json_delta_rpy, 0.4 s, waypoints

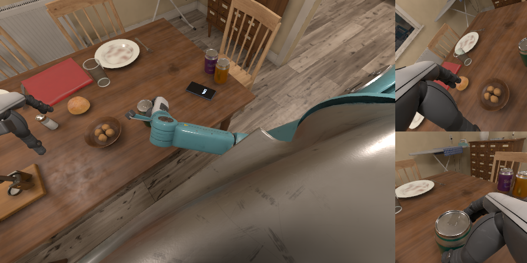R 504 -109 129, 61 35 -71, 50 -87 0, 59, tips 15 10 124, 21 84 126, 4 84 125. L 480 140 298, 0 0 -100, -94 34 0, 96, tips 15 12 123, 21 -106 124, 4 -106 125. Camera 103 -38 646, 37 -28 -88, -60 -80 0

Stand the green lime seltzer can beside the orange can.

{"right": {"position": {"x": -19.0, "y": -161.3, "z": 32.0}, "rotation": {"roll": -0.1, "pitch": 0.0, "yaw": -6.0}, "grip": 0.46, "thumb": {"thumb_x": 3.3, "thumb_y": 36.6, "thumb_z": -8.8}, "index": {"index_x": -0.5, "index_y": -24.8, "index_z": -4.0}, "middle": {"middle_x": 0.5, "middle_y": -12.6, "middle_z": -2.7}}, "left": {"position": {"x": -0.2, "y": -0.4, "z": -0.2}, "rotation": {"roll": 0.1, "pitch": 0.0, "yaw": 0.0}}}
